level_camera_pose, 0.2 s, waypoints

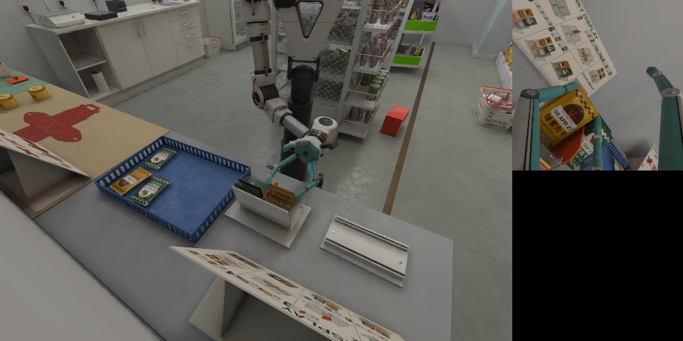R 60 452 445, -54 0 -84, -73 -49 47, 126, tips 0 -50 199, 95 55 195, -43 24 201. Base. Camera 617, -2 68 74, 100 3 0
R515613361446500416427451547126t500500500i500500500m500500500 B500500500

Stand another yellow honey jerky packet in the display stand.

R515613362446500416427451547111t500506500m507492499
